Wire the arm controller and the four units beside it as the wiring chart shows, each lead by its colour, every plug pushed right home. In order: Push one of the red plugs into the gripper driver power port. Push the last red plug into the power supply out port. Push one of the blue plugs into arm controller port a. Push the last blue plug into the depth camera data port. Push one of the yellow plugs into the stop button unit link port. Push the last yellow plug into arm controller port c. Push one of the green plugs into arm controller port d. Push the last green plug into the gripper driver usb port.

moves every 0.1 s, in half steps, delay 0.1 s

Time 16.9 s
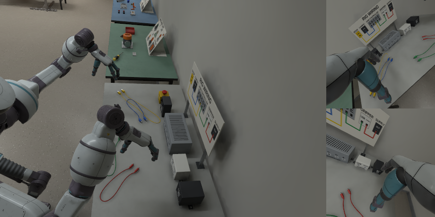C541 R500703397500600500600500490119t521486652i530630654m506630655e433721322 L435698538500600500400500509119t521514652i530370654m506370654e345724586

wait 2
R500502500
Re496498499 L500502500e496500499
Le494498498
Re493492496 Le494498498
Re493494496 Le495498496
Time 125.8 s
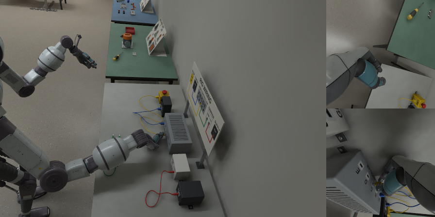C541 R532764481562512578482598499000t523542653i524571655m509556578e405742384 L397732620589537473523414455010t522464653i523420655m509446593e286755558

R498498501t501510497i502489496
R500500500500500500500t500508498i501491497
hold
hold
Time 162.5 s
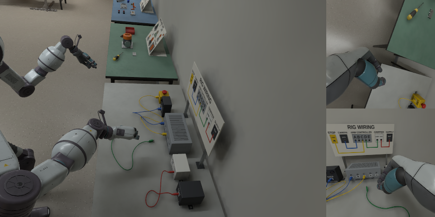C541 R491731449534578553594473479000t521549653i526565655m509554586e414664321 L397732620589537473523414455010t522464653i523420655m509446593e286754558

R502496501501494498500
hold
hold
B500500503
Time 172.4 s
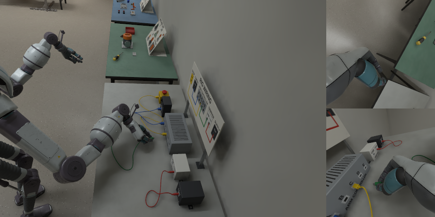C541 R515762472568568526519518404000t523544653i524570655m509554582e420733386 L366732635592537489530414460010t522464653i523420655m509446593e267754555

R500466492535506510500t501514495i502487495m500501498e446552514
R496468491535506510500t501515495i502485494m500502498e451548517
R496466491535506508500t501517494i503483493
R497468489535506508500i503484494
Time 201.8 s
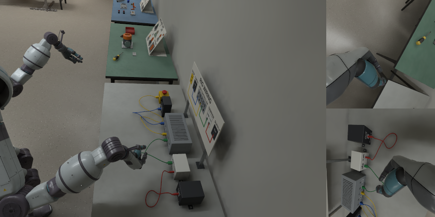C541 R507732423540534585522586455006t521539653i524577655m509554593e383740350 L366732635592537489530414460010t522464653i523420655m509446593e267754555

done
